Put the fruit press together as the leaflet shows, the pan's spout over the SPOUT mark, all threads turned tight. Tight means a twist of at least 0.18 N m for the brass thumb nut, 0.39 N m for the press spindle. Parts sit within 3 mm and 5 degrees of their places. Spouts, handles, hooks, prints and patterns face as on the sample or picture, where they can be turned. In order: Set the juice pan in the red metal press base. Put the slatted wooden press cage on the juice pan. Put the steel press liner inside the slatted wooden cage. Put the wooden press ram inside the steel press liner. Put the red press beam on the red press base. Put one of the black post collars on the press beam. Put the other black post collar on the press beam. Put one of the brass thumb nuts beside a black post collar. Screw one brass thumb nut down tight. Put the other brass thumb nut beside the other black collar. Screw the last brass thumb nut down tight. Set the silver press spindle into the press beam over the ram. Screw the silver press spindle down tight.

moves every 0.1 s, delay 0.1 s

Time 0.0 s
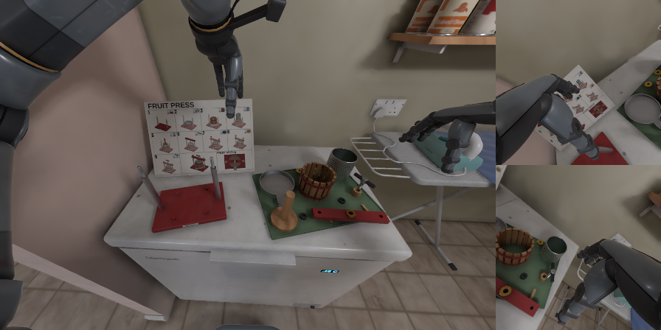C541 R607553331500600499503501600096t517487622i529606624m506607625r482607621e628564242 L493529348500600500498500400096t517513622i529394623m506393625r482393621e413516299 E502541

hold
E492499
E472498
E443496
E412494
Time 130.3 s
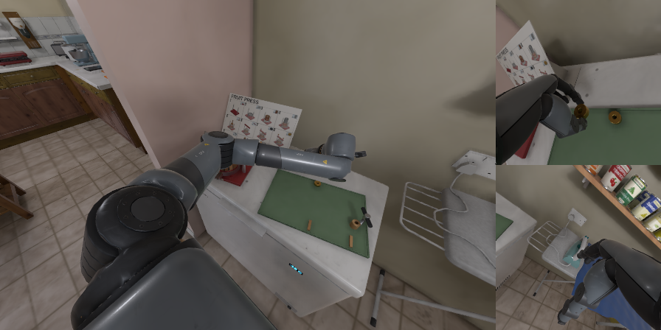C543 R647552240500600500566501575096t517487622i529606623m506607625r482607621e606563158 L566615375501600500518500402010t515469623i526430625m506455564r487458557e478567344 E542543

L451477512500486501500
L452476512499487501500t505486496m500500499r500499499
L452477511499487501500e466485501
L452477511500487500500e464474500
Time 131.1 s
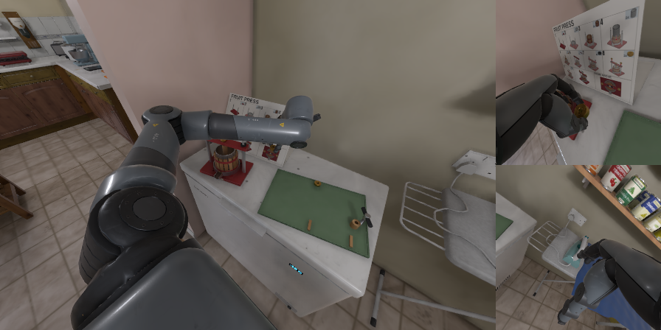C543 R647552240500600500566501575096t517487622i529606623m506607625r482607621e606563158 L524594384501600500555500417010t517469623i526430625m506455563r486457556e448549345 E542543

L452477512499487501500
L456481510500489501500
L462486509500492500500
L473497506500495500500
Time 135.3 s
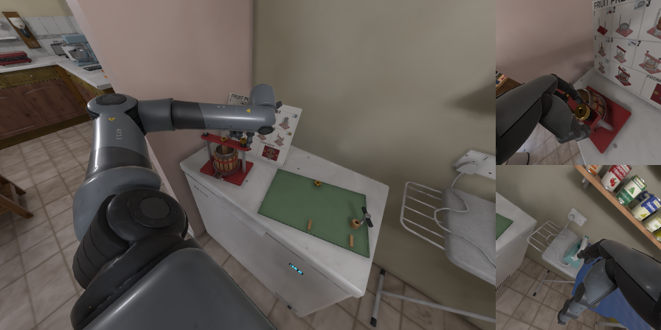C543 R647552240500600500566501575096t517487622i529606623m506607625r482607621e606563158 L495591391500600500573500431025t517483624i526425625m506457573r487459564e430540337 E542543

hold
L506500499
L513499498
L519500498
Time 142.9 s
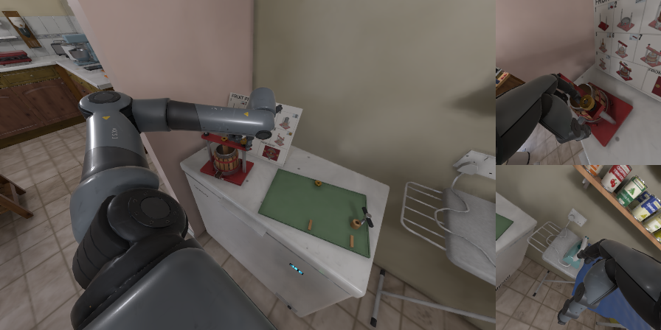C543 R647551240500600500566501575096t517487622i529606623m506607625r482607621e607562158 L496592387500600499572500431027t517482624i526422625m506456575r487460566e428538335 E542543

R501501498 L524500507i500503500
L522500496i499505500
L516499486i499506500
L503499480
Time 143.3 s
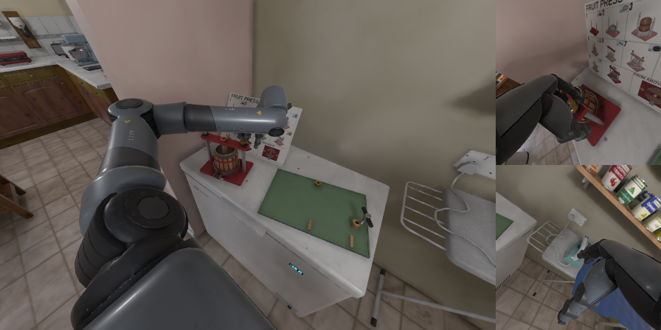C543 R647551240500600499566501575096t517487622i529606623m506607625r482607621e606563158 L504592388500600499572500431026t517482624i526424625m506456575r487460566e435544340 E542543

R499499500 L493499479
L491501486i500499500
hold
Li500497500
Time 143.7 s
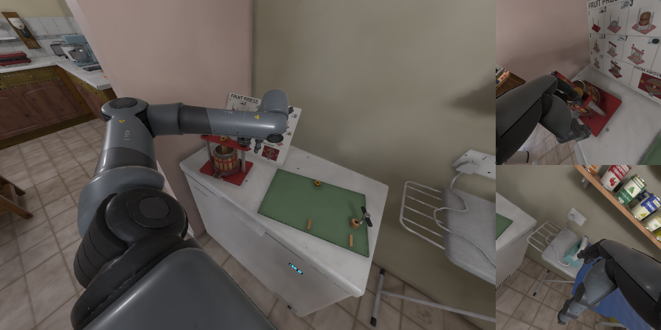C543 R647551240500600500566501575096t517487622i529606623m506607625r482607621e606562159 L503592382500600500572500431024t517483624i526428625m506456575r487460566e434543340 E542543

Li500496500
L499501500i500495500
L497501495i500494500
L494501490
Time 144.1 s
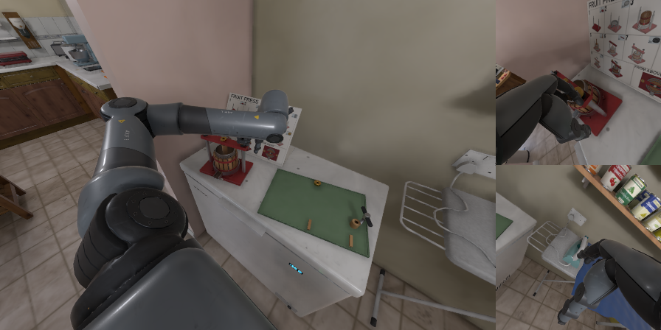C543 R647551240500600500566501575096t517487622i529606623m506607625r482607621e606562159 L503592381500600500572500431025t517482624i526427625m506456575r487460566e433543339 E542543

L487501492i500496500
L482500498
L481499505i500501500
L483500511i500502500
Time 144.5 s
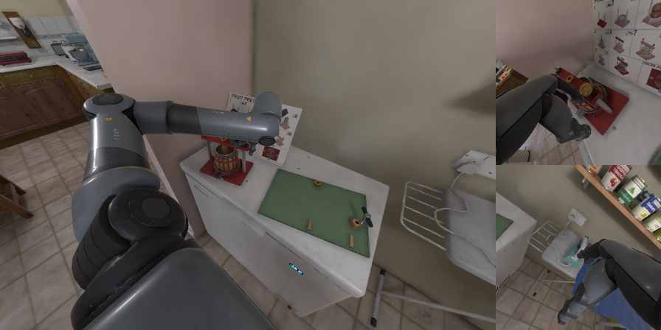C543 R647551240500600500566501575096t517487622i529606623m506607625r482607621e606562159 L497592379500600500572500431027t517482624i526422625m506456575r487460566e429540336 E542543

L489500517
L494500521
R500500500 L503501522i500501500e508504506
R500500500 L508500522
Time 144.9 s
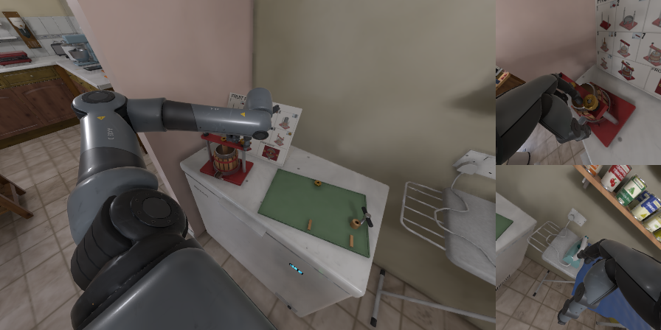C543 R647551240500600500566501575096t517487622i529606623m506607625r482607621e606562159 L493592386500600499572500431026t517482624i526424625m506456575r487460566e426538334 E542543

L506499514
hold
hold
hold
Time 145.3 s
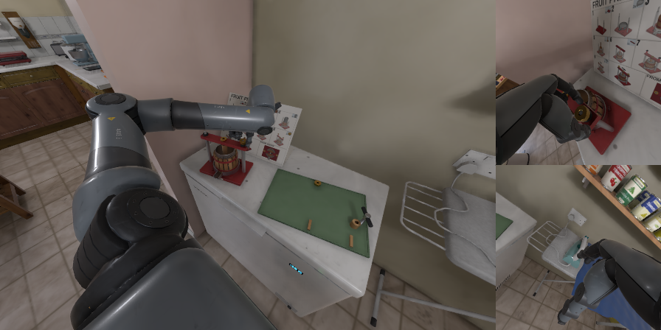C543 R647551240500600500566501575096t517487622i529606623m506607625r482607621e606562158 L495592391500600499572500431026t517482624i526425625m506456575r487460566e429540337 E542543

L500500500
L502500500
L508500498
L514500496
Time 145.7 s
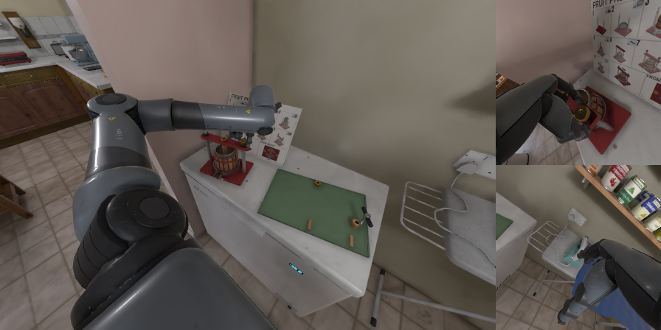C543 R647551240500600500566501575096t517487622i529606623m506607625r482607621e606562158 L496592391500600500572500431026t517482624i526425625m506456575r487460566e430540337 E542543

L518500496
L521500495
L516500488
L507500481i499504500
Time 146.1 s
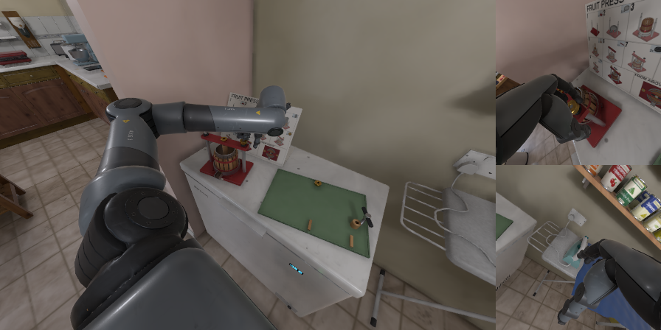C543 R647551240500600499566501575096t517487622i529606623m506607625r482607621e606562158 L504592389500600500572500431027t517482624i526423625m506456575r487460566e435544340 E542543

L495499478
L483500480500499500500
L476501489
L475501500i500496500
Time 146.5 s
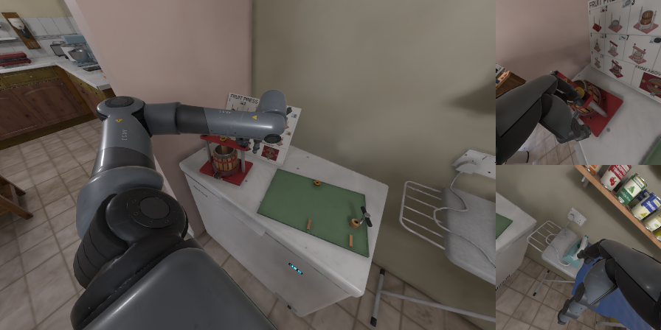C543 R647552240499600500566501575096t517487622i529606623m506607625r482607621e606562159 L501592381500600500572500431023t517482624i526430625m506456575r487460566e432542339 E542543

L481501512i500495500
L492502520i500495500
L505501521500500500500i500498500
L516499518
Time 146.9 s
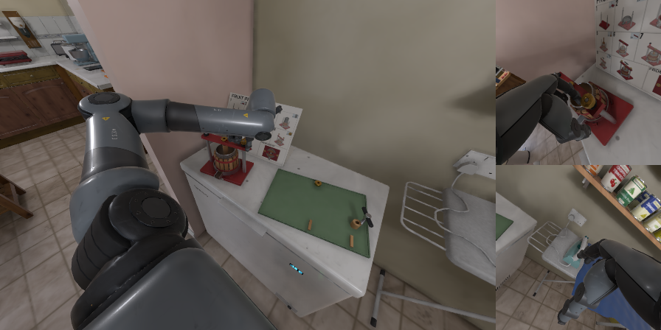C543 R647551240500600500566501575096t517487622i529606623m506607625r482607621e607562158 L495593386500600500573500431026t517482624i526424625m506456575r487460566e428539335 E542543

L523499511i500502500
R501501499 L524500501
L518500490i499505500
L509499482i499504500
